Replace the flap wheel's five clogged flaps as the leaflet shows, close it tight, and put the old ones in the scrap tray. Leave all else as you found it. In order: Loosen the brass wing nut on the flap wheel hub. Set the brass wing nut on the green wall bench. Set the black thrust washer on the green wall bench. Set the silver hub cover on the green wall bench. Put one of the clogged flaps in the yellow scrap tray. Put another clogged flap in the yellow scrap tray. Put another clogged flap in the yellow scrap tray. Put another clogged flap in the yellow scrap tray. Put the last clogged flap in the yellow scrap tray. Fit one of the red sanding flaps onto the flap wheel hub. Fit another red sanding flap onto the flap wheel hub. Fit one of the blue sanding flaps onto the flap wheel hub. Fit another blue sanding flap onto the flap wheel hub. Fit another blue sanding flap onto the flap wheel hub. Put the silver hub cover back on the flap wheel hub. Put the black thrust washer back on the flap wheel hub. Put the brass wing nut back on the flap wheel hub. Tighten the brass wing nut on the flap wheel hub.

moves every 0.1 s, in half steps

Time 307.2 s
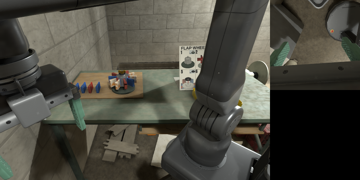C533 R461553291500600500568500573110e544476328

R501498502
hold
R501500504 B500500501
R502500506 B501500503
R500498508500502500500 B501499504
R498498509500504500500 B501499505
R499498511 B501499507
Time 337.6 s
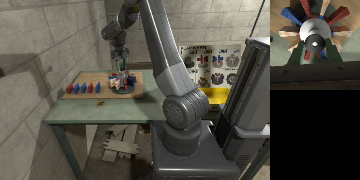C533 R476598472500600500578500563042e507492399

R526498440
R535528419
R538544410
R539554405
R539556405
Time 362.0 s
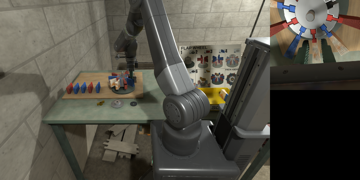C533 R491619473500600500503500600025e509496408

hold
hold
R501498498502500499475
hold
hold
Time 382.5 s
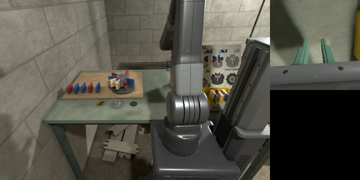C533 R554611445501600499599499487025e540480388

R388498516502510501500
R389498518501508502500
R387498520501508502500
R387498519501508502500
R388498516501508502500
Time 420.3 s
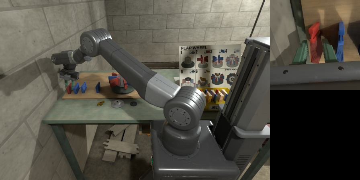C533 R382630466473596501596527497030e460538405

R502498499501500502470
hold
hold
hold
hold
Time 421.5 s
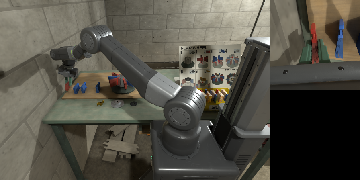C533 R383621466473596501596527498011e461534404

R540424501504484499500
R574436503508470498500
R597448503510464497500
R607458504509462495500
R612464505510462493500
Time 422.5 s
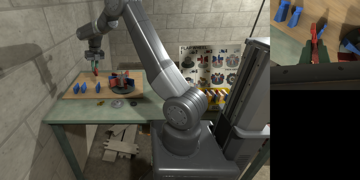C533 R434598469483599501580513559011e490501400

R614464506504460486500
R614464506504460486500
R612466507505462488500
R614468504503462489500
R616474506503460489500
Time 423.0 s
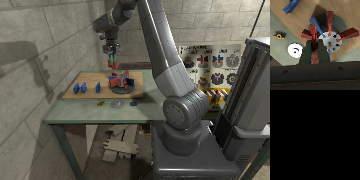C533 R464590471493600500554504584011e504491396

R616482506504460491500
R612502505502460493500
R604522505500460494500
R576546503501462496500
R546556501501462498500
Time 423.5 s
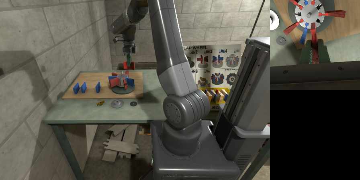C533 R489595473497600500521501598011e515488397

R521548500502466499500
R508530500502472499500
R501512498502482499500
R499504498
R499500498
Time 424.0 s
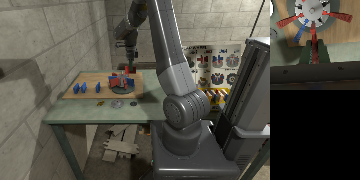C533 R491601473498600500503500600011e514490399

hold
hold
R501512498
R501524498
R501526498
R499518498
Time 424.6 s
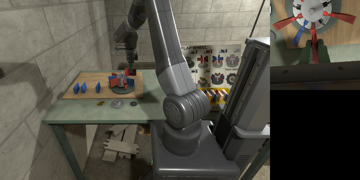C533 R491606473498600500503500600011e513491401

R499512498
R501508498
R501504498
hold
hold
R500510500
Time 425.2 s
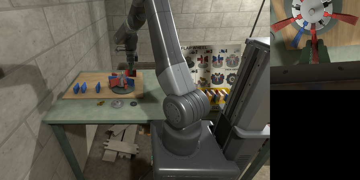C533 R491608473498600500503500600011e513492402

R500524500
R501538498
R501540498
R501534498
R501526498
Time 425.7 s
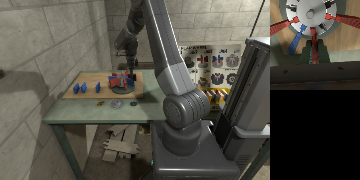C533 R491617473498600500503500600011e510495407

R499516498
R499508498500500500514
hold
R500500500
hold
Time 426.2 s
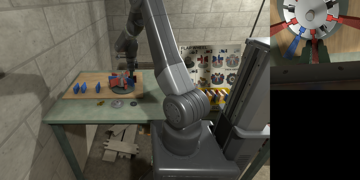C533 R491619473498600500503500600011e509496408

hold
R501500498
hold
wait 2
R501484498
R499466498
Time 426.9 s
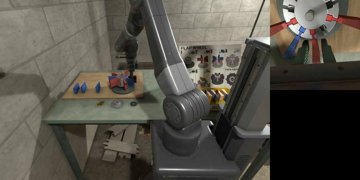C533 R491618473498600500503500600025e510496407

R499442498
R497426497
R476430495500492500500
R450446494500484500500
R429472494500474500500
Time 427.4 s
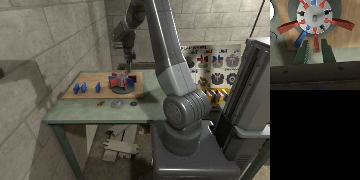C533 R485602472498600500497500600025e511491400

R421492494501468502500
R416506491501464502500
R416512491502462501500
R416514491502460501500
R418512491501460502500
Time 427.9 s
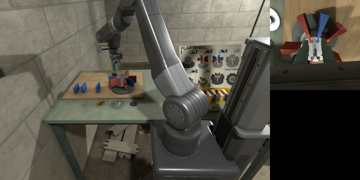C533 R463604471497600500465499594025e501495400

R418512491501462502500
R419512493502462501500
R417512493503460503500
R418512491501460504500
R418514491501462504500
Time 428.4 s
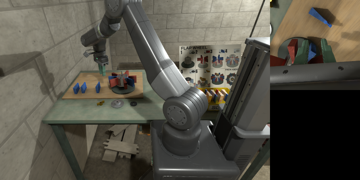C533 R441607469496600500433497575025e489503402

R419512493503462503500
R419512493502460501500
R418512491502460501500
R418512491503462503500
R418512491503462503500
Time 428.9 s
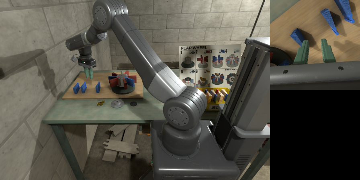C533 R418611467494600500411495546025e476513402

R421512492502462501500
R419514493502462501500
R425520493502462501500
R438528493502466501500
R461526495502472501500
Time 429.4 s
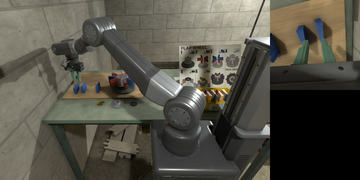C533 R398617466494600500401494513025e464528403

R482520497502480501500
R498510499502490501500
R502504499501496502500
hold
hold
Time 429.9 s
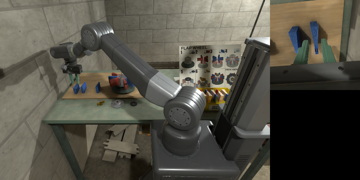C533 R396620465493600500400493503025e462531403

hold
R499508498
R499518498
R499530498
R499534498
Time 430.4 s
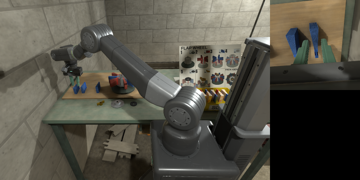C533 R395625465493600500400493503025e461533404

R499530498
R499520498
R502512499
R502508499
hold
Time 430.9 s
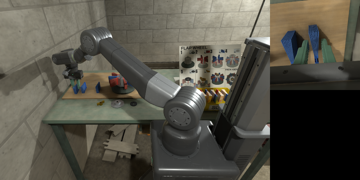C533 R395630466493600500400493503025e460536405

hold
R501496498501498502475
hold
R501498498500500500500
hold
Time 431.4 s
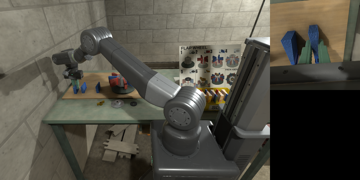C533 R395630466493600500400493502012e460536405

hold
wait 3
R502484499
R502466499
R504434499
R508414500500502500500
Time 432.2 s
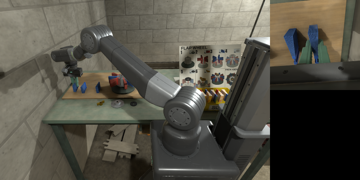C533 R395623466493600500400493503011e462533404

R531404508500516500500
R559416516498532501500
R586436523498538499500
R602460527497538497500
R608478529497540497500
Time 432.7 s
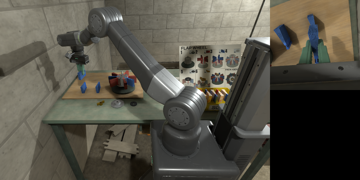C533 R409605470493600501403493525011e474517404

R611488530497540497500
R611492530498538494500
R611492530498538494500
R611492530498540494500
R613492530499540496500
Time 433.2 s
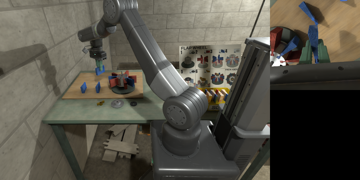C533 R441603479497600500421498561011e488507407

R611492530499538496500
R606490529501538496500
R595494526501540496500
R579494521499540498500
R554496513499538498500
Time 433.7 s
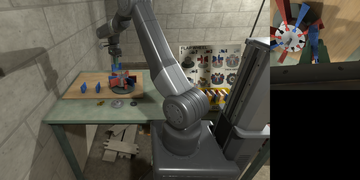C533 R467601487500600500448500585011e500502410

R533496507500540500500
R515498502500554500500
R506498500500568500500
R501498498500582500500
R501498498500594500500
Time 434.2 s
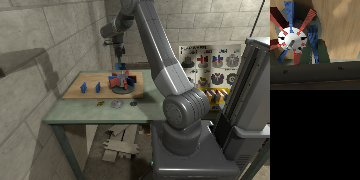C533 R471601488500600500501500600011e502501411

R499498498500598500500
R499498498500598500500
R501498498500600500500
R501498498500598500500
R501498498500588500500
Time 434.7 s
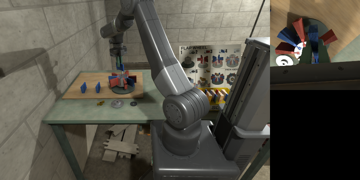C533 R471601488500600500579500561011e502501411

R501498498501574502500
R501498498501544502500
R502498499500518500500
hold
R501498498
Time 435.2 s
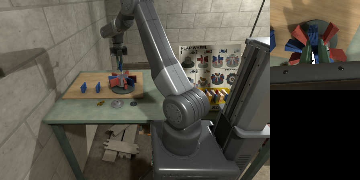C533 R471601488500600500596500528011e502502411

hold
hold
R501512498
R499524498500502500500
R499524498
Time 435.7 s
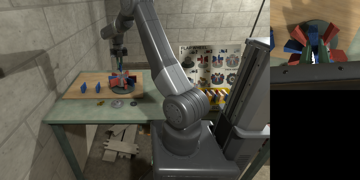C533 R471604488500600500596500528011e501502411

R501516498
R501512498
R502510499
hold
R501500498
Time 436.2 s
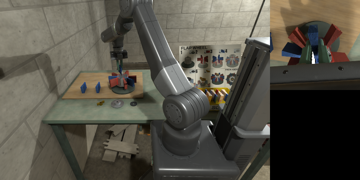C533 R471607488500600500596500528011e501504413

hold
hold
R501510498
R501524498
R501536498
R501540498
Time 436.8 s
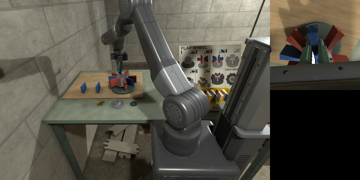C533 R471612488500600500596500528011e500505414

R501536498
R501524498
R501514498
R501510498500500500514
hold
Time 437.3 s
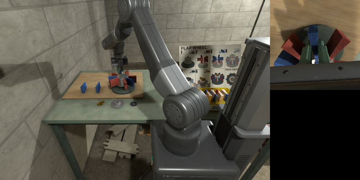C533 R471619488500600500596500528011e498508416

hold
hold
hold
hold
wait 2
R502486499
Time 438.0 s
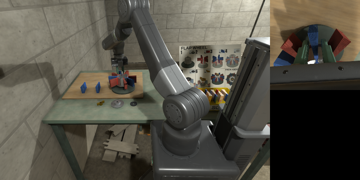C533 R471619488500600500596500528025e498508416

R502470499
R501446498
R498432494
R480438487501504502500
R459462474500506500500
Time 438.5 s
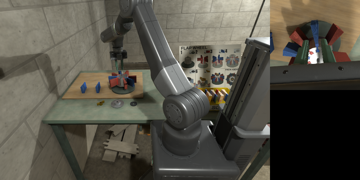C533 R469606487500600500596500527025e500503412

R434490461500510500500
R417510451500514500500
R409520445500516500500
R410522447500516500500
R412526449500518500500
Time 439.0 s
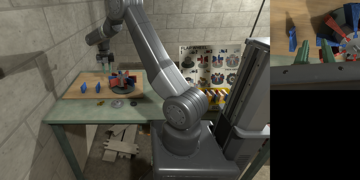C533 R448608475500600500599500515025e490505406

R419532453501518502500
R437542462501516502500
R459544473501514502500
R479536485500512500500
R494522493500508500500
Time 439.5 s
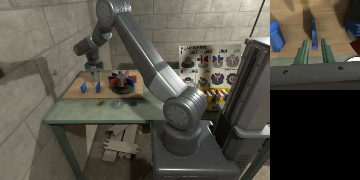C533 R433619467501600500600499500025e480511404

R499510498
R501504498501502502500
hold
hold
hold
R502514499
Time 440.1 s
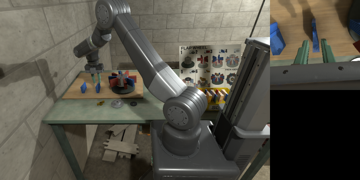C533 R432620467500600500600500498025e480511404

R502530499
R502538499500502500500
R502534499
R503524497500500500500
R503514497
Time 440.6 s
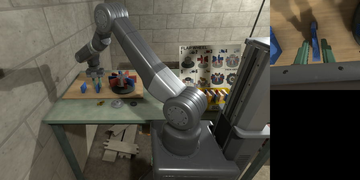C533 R432629467500600500600500497025e477515406

hold
hold
R502498499500500500475
hold
hold
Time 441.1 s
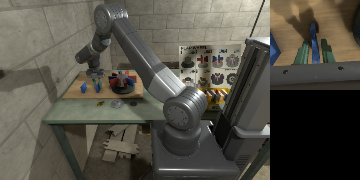C533 R433630467500600500600500498018e477516406

R501498498
hold
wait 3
R501484498
R501466498
R505438496
